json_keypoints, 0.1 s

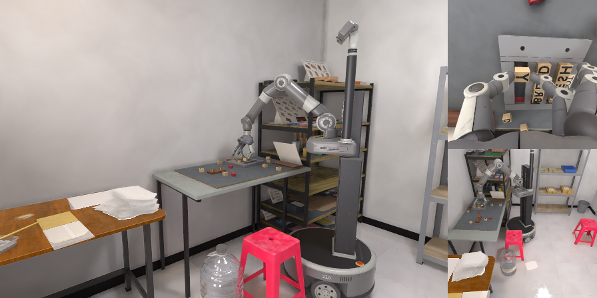R 633 -76 83, 5 -3 -100, 90 -42 6, 28, tips 0 -27 176, 30 110 168, 0 24 178, -30 110 168. Base. Camera 27 1887 491, 37 -91 -17, -93 -37 -1
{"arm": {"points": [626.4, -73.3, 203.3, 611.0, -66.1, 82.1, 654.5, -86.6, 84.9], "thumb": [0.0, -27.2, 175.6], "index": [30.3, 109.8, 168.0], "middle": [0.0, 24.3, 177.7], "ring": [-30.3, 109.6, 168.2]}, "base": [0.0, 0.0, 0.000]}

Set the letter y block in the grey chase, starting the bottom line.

{"arm": {"points": [625.8, -71.5, 193.1, 617.9, -67.1, 72.3, 648.3, -81.0, 74.4], "thumb": [0.0, -23.5, 174.6], "index": [30.3, 110.1, 167.9], "middle": [0.0, 19.9, 176.3], "ring": [-30.3, 110.0, 168.1]}, "base": [-0.1, 0.0, 0.000]}
